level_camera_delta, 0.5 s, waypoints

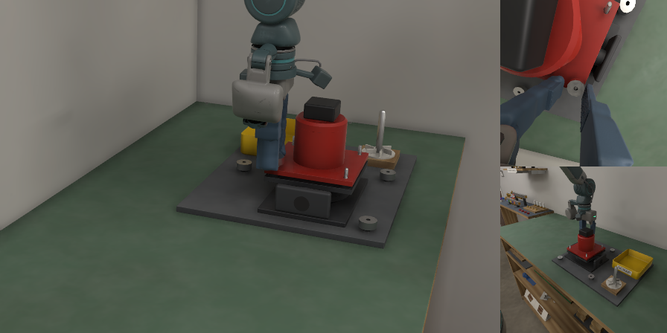R 43 401 1067, 1 100 0, -23 0 -97, 34. Camera 488, 1 36 93, 100 -4 0

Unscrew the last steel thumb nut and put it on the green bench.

R509499498500428501466
